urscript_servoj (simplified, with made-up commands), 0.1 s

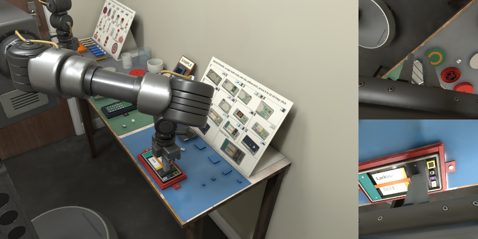R joints 84 62 -120 121 -60 -19 -25, 355 -396 36, 0 0 -100, -18 -98 0, 0. L joints 101 52 -115 129 -73 -5 100, 400 331 151, 0 0 -100, 91 42 0, 18. Torso joints 788. Base. Camera -126 -968 797, 55 58 -60, 73 -69 0
right: servoj([1.4685, 1.0867, -2.0895, 2.1157, -1.0546, -0.3391, -0.4387])
right: rq_move(255)
left: servoj([1.7638, 0.9049, -2.0065, 2.2552, -1.2721, -0.0871, 1.7452])
left: rq_move(212)
set_torso([0.788])
set_base([0.000, 0.000, 0.0000])

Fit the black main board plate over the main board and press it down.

right: servoj([1.4451, 1.0798, -2.0901, 2.0888, -1.0322, -0.3436, -0.4615])
left: servoj([1.7628, 0.9012, -2.0063, 2.2490, -1.2717, -0.0847, 1.7431])
set_base([0.000, 0.000, -0.0006])
